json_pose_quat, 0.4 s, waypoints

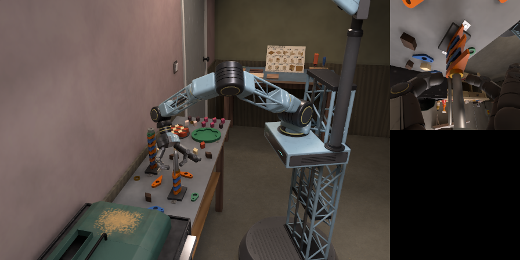R 683 84 151, -18 53 -83, -97 -22 8, 47, tips 0 -36 158, 30 120 161, 0 34 161, -30 122 159. Base. Camera 708 1483 1017, -8 -90 -43, -99 10 -2
{"arm": {"position": [0.683, 0.084, 0.151], "rotation": [0.151, -0.739, 0.607, 0.249], "gripper": 0.047, "thumb": [0.000, -0.036, 0.158], "index": [0.030, 0.120, 0.161], "middle": [0.000, 0.034, 0.161], "ring": [-0.030, 0.122, 0.159]}, "base": [0.000, 0.000, 0.000]}

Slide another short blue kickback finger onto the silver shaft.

{"arm": {"position": [0.751, 0.080, 0.163], "rotation": [0.119, -0.838, 0.485, 0.220], "thumb": [0.000, -0.037, 0.159], "index": [0.030, 0.125, 0.157], "middle": [0.000, 0.034, 0.160], "ring": [-0.030, 0.125, 0.156]}}
